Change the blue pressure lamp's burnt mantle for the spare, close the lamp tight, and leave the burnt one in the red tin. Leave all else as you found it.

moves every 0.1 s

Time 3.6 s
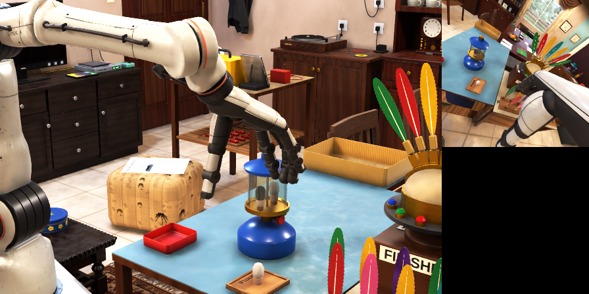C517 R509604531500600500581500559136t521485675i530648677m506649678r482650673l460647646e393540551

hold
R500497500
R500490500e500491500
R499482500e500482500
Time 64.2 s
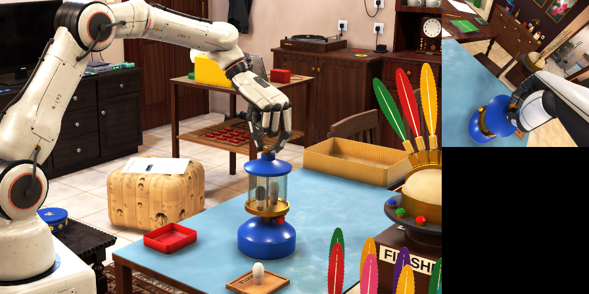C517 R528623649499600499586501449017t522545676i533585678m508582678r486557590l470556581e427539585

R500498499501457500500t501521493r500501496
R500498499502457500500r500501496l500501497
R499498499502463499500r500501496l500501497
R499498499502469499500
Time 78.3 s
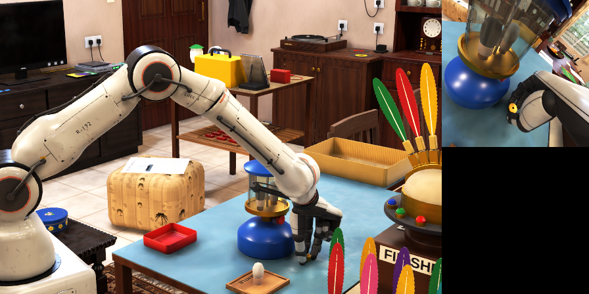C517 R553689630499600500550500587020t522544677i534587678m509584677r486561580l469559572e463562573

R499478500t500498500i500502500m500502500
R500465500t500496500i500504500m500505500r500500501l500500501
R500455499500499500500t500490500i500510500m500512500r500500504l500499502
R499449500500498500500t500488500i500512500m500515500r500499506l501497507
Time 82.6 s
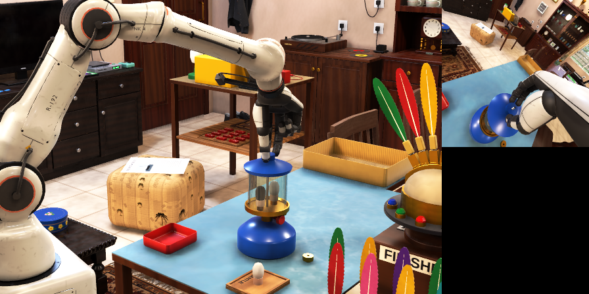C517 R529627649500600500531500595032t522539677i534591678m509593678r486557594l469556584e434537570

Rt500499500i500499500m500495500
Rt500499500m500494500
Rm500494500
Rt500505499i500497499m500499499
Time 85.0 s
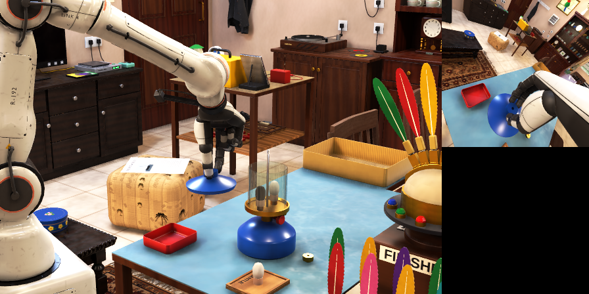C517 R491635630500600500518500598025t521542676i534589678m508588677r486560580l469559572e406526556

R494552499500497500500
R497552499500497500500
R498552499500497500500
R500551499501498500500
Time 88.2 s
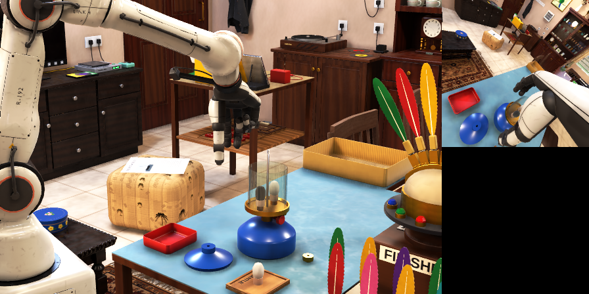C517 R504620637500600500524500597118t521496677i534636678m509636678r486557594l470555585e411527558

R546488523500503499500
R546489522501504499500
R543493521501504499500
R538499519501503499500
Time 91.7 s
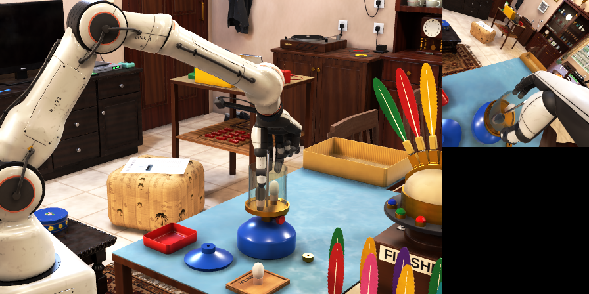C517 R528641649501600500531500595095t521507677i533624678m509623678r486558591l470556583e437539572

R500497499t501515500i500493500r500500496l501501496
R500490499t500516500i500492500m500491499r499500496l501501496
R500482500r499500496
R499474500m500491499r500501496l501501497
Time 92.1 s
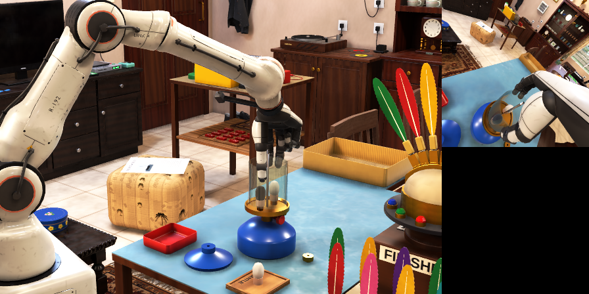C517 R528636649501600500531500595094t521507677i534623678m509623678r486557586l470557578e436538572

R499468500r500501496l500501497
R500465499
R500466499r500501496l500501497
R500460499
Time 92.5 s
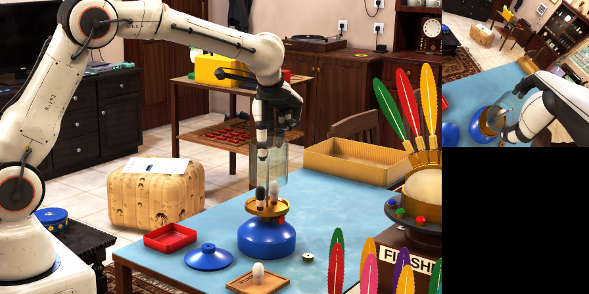C517 R528623649501600500531500595094t521507677i534623678m509623678r486558582l469558575e433536570

R499454500500499501500t501516500r500501497l500501497
R497452503500498500500r499502498
R493454509500497500500
R485465521
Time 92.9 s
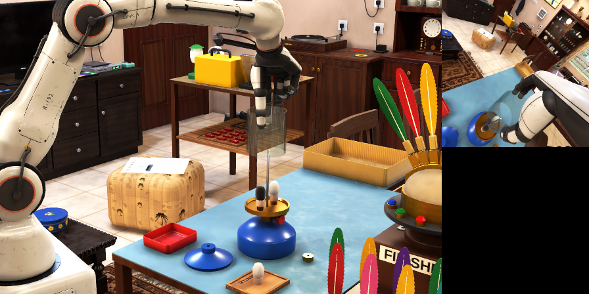C517 R526601653501600500528499596094t521507677i534623678m509623678r486560579l469559572e431535569

R478477532500498500500
R473488539500498500500
R471493541500498500500
R470495542500498500500
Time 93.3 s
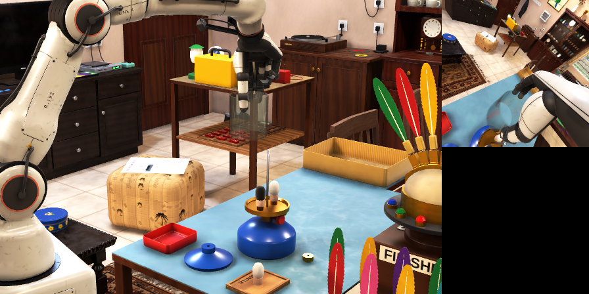C517 R515597670501600500526500597094t521507677i534623678m509623678r486560579l469559572e429535574

R471497542501498500500
R475505536501497500500
R479516529
R487530518501498500500
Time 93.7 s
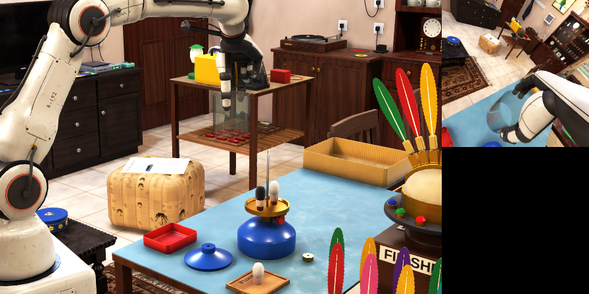C517 R504601685501600499522501597094t521507677i534623678m509623678r486560579l469559572e427537580

R494542507501498500500
R498549500501498501500
R499551498501498501500
R500552497501498500500
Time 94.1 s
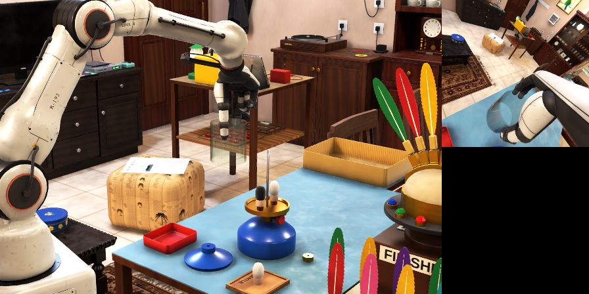C517 R503623687500600500519501598094t521507677i534623678m509623678r486560579l469559572e429539583

R500552497501498500500
R500551497501498500500
R500550498
R500549498501498499500
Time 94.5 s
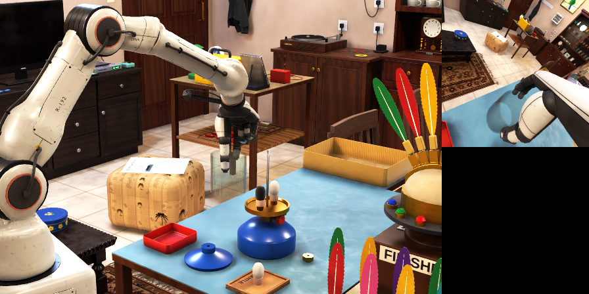C517 R503647687500600500516500599094t521507677i534623678m509623678r486560579l469559572e433543587

R500549498500498499500
R500541498500499500500
R499532498501499500500
R499522498
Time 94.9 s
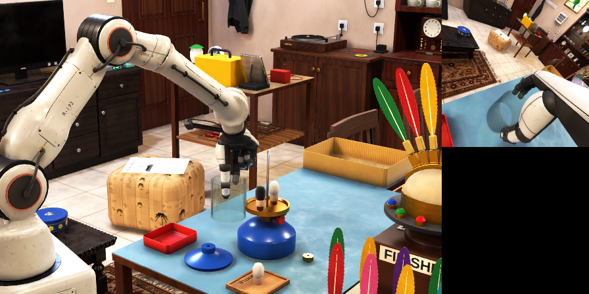C517 R503664686500600500514500599094t521507677i534623678m509623678r486560579l469559572e438548591

R499516498
R500512499
R500510499
R500505499
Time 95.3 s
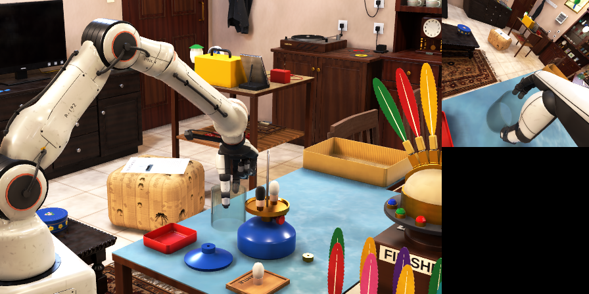C517 R503670686500600500514500599094t521507677i534623678m509623678r486560579l469559572e440551593

R499501499
hold
hold
R500499499500499500500t500508500i500496500m500495499
R500498499t500499500i500499500m500499500
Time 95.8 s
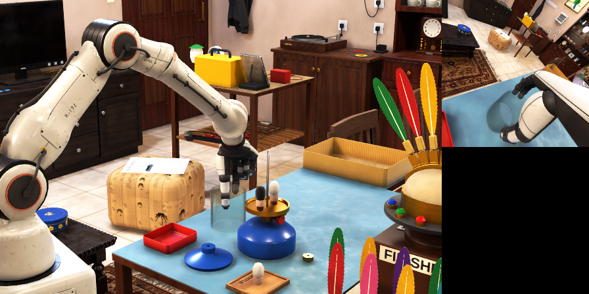C517 R503670687500600500513500599095t521507677i534623678m509623678r486560579l469559572e441551593

R500498499500499500500i500501500m500501500
R500497499t500499500i500502500m500502500
R500492498t500499500i500503500m500503500
R499484498t500498500i500503500m500503500
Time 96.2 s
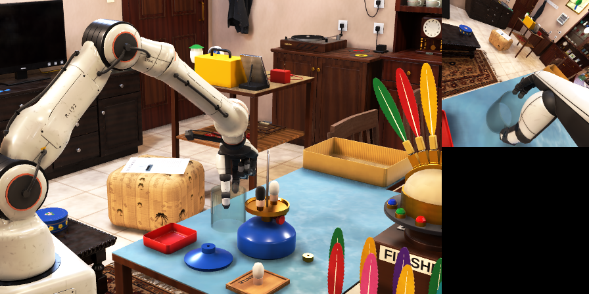C517 R503669686500600500513500599099t521505677i534625678m509625678r486560579l469559572e440551593

R499478499t500492500i500509500m500510500r500500504l501498504
R500475499500501500500i500510500m500510500r500498505
R500478499r500498510l501497508
R500484499r500498507l500499505
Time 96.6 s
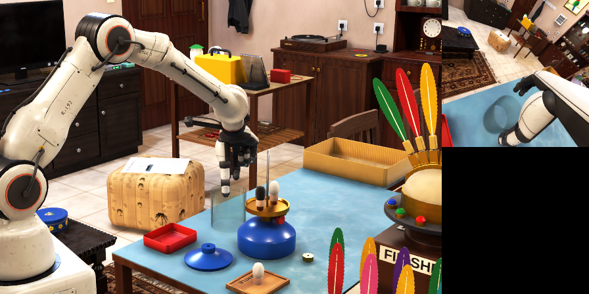C517 R504660686500600500513499599117t521497677i534635678m509635678r486559584l469557576e438547590

R499492499r500500505l500500504
Rr500500503l501500502
Rr500500503l501500502
Rl501500502
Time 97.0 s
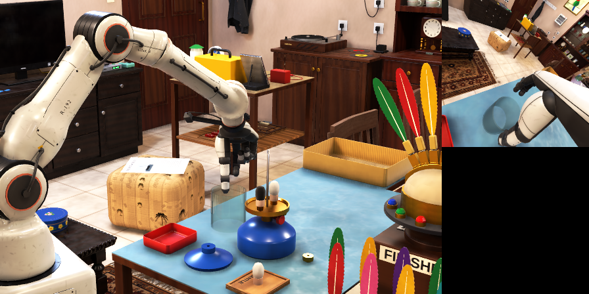C517 R503658686500600500513500599118t521496677i534636678m509636678r486558592l470556582e437547590

R500499499r500499502l500500502
hold
hold
R500499498l501499501
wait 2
R500499499
hold
Ri499501500m500499500
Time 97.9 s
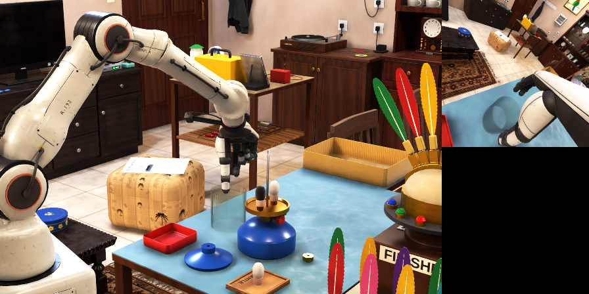C517 R504658686500600500513500599118t521496677i534636678m509636678r486557594l470555585e437547590

Rt500497500i496504500m499480497
Rt500493500i492508500m498445475
Rt500490499i490509498m499437448
Rt500492499i492506498m501455442
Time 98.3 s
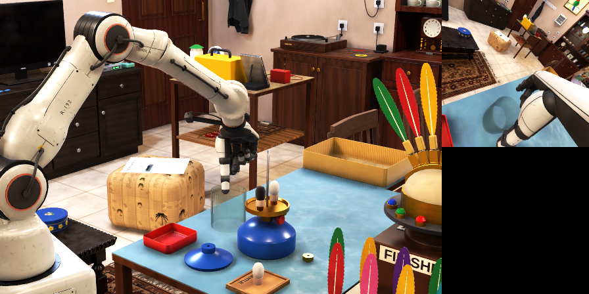C517 R504658686500600500513500599102t521489676i526646678m507578648r486557594l470555585e437547590

Rm502483463
Rm501496486
Rm500499492
Rm500500494
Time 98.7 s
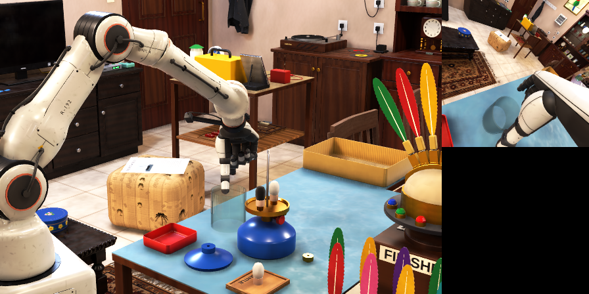C517 R504658686500600500513500599099t521484675i522648676m508561608r486557594l470555585e437547590

R500496499500502500500t500509502i500495502
R500490499500505501500t500515502i500489502
R500483499501509502500t500513501i500490501
R500477499501513502500i500489500
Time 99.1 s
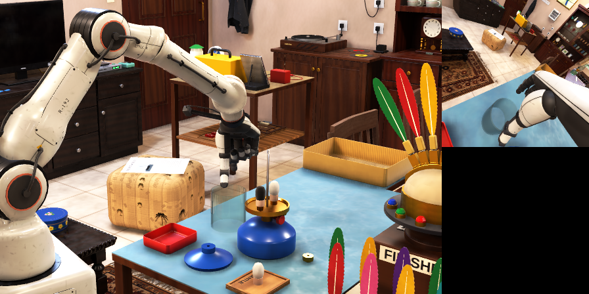C517 R504653686498600501524499597079t521498677i522636678m509562606r486557594l470555585e435545589

R500473498501516503500i500489500
R500470499501517503500t500498498i500489500
R500471498501517502500t500487498i500489500
R500472497501517502500i500489500
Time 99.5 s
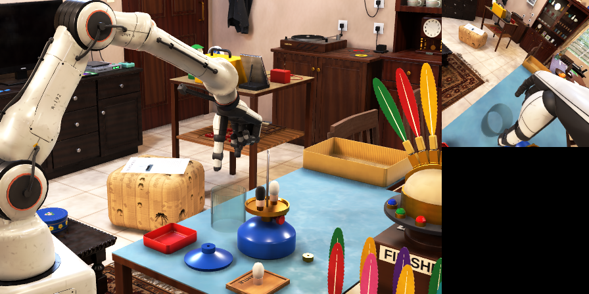C517 R504641686494600504548499588078t521492677i522621678m509562606r486557594l470555585e429540584

R499476493501517503500i499489500
R498482487501517503500i500489500
R496490480502517502500i500488500
R495495475502517502500i500487500
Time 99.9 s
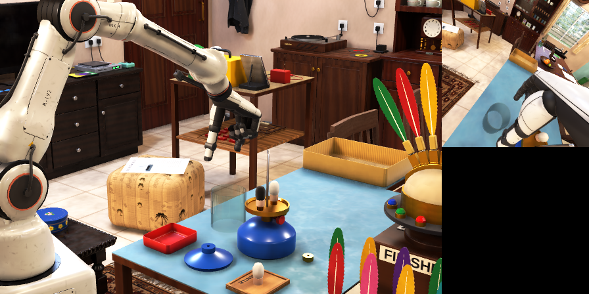C517 R502634680491599510570499572074t521488676i521606678m509561606r486557594l470555585e423534579

R495499471502517502500t500504501i500498500m500500499
R495500470502517502500t500512502i500495499m500500497r500501497l500501498
R494501470501516502500t500504500i500496500m500501500r500501500l500501500
R494501470501516502500t500505499m500500501
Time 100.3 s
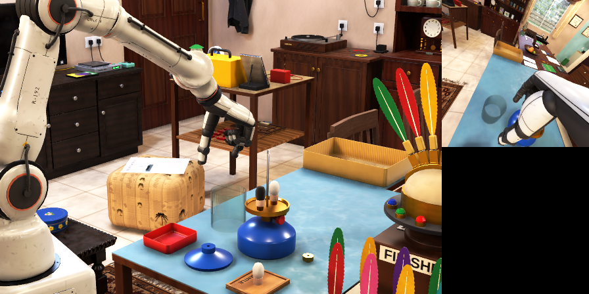C517 R500634668491598516586499551063t521496678i522600678m509562604r486557593l470556584e415530571

R494501469502517502500t500506499r500500501l500500501
R494500469502517501500t500509500
R493501470502517501500t500510500
R493501470502517501500t500510500
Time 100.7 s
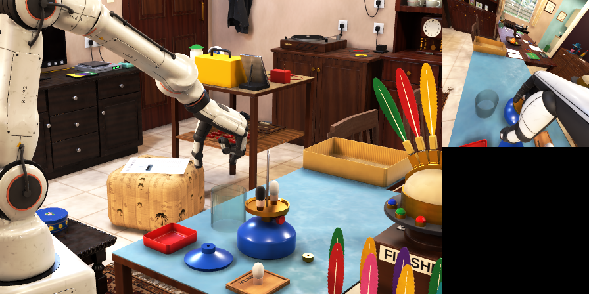C517 R498635655494597523596499527051t521508677i522599678m509561605r486557594l469556585e407527563

R496501471502517501500t500511500
R499501473502517501500t500511500
R505502477502517500500t500512500
R513502480502518500500t500513500
